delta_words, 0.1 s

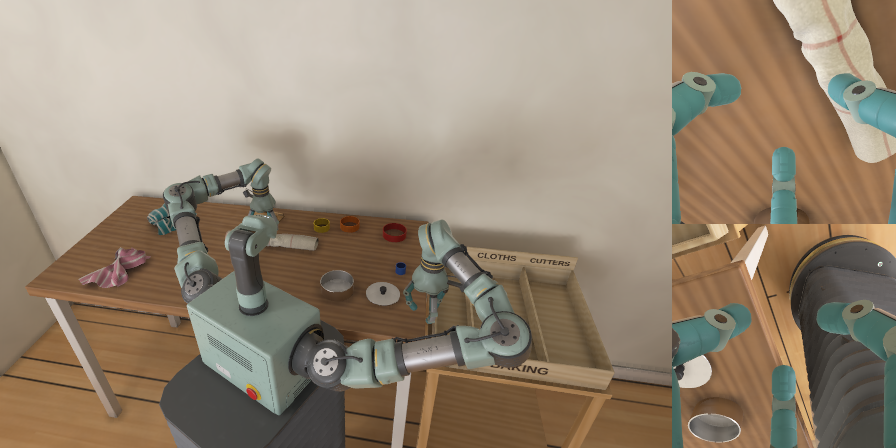R 226 838 835, -1 100 -1, -83 -1 -55, 49, tips 0 -32 146, 28 16 147, -28 16 146. L -287 907 1356, 0 100 3, 17 -3 98, 63, tips 0 40 147, 34 -20 147, -34 -20 147. Base. Camera 1880, -1 55 83, 100 2 0

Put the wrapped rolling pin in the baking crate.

R right 0 tipaway 0t500500500i500500500m500500500 L down 10 away 11 tipnear 1 open 45t500524500i522487500m478487500 B500500500
